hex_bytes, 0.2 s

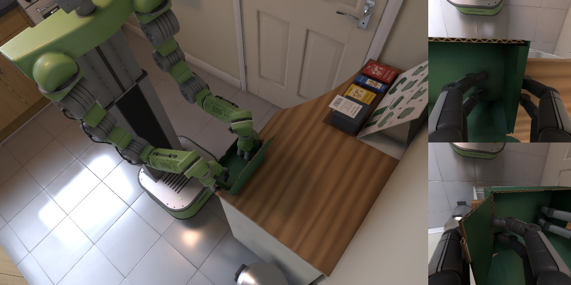R -128 1093 479, 28 94 18, 57 -32 76, 0, tips 18 -22 144, 18 -6 132, -18 3 142, -18 -22 144. L -1 1141 615, 11 99 1, 63 -8 77, 42, tips 19 29 147, 18 -28 146, -18 -29 146, -18 29 147. Base. Camera 1962, -12 85 51, 99 14 0

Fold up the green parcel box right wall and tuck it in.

7FB80180B82980B813D228007DC80B80081E80D80082980E8007C980A8008058018008008007AB800800800800800800800800800800800800800800802
